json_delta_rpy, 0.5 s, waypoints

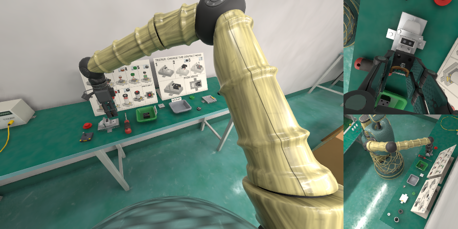R 646 266 98, 1 0 -100, 95 31 0, 33. Head -6 41. Camera 134 -8 496, 75 -8 -66, -10 -99 0

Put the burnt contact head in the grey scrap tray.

{"arm": {"position": {"x": 39.5, "y": -154.5, "z": 27.6}, "rotation": {"roll": -0.2, "pitch": 0.4, "yaw": 34.0}, "grip": 0.21}, "head": {"pan": 0.2, "tilt": 0.0}}
